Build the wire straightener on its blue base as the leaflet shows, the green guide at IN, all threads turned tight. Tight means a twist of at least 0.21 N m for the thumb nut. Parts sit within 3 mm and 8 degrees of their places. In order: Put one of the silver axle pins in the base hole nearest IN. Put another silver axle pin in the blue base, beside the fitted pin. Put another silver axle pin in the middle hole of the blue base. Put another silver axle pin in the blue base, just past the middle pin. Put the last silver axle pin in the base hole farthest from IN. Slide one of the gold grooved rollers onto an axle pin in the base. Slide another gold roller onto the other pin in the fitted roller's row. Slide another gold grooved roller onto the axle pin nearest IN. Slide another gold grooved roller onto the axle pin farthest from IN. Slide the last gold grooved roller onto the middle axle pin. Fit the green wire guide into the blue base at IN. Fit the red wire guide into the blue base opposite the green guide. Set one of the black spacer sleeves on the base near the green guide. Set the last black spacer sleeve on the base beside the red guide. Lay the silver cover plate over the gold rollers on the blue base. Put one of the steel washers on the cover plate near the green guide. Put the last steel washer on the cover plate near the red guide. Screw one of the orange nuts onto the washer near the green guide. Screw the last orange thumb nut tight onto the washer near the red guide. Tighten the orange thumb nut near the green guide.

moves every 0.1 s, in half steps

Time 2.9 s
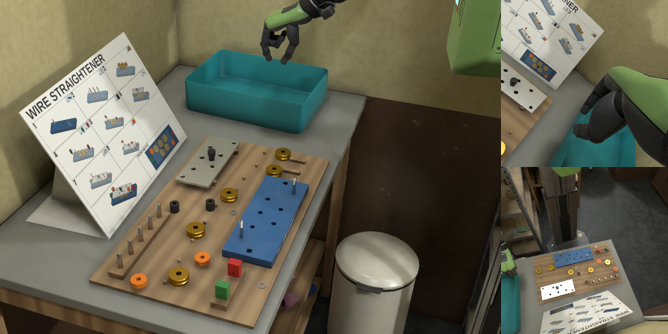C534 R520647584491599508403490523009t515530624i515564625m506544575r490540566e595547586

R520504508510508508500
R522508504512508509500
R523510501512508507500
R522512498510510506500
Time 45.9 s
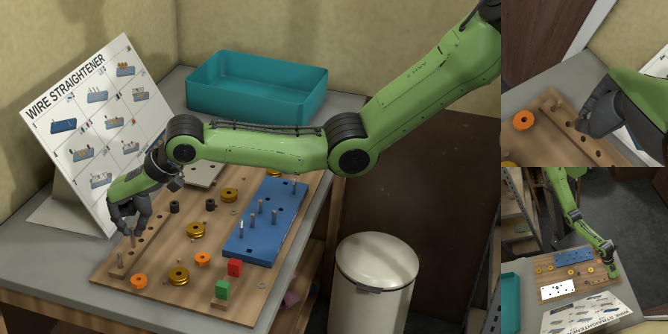C534 R451685471500600500400500510000t515536624i516556625m507545562r490542556e549643478

R593478543500516500500
R600486546501518498500
R603492549501520498500
R601492548501522498500
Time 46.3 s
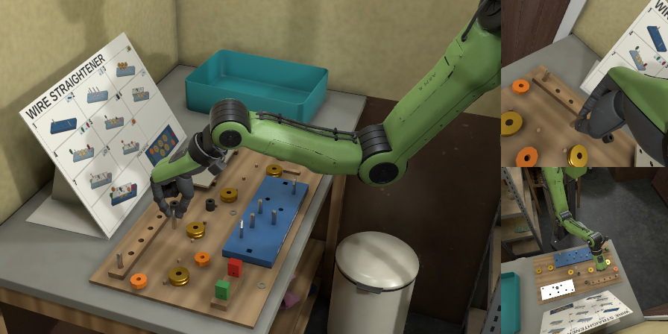C534 R471681481499600500402499522000t515536624i516556625m507545562r490542556e565653487

R604492547501524498500
R604492547501524498500
R603494549501526498500
R601492548501528498500
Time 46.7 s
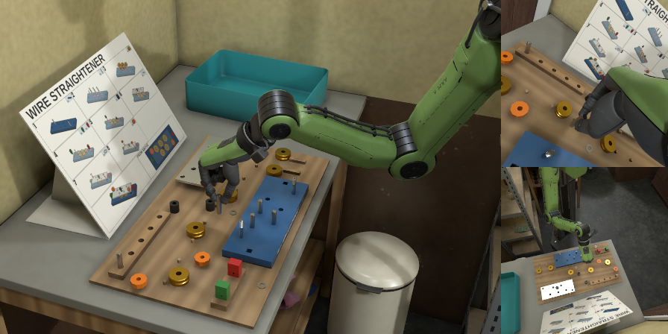C534 R492679490499600500408499538000t515536624i516556625m507545562r490542556e582658500

R601492548501530498500
R601496548500532500500
R591514542500526500500
R576532536501516498500
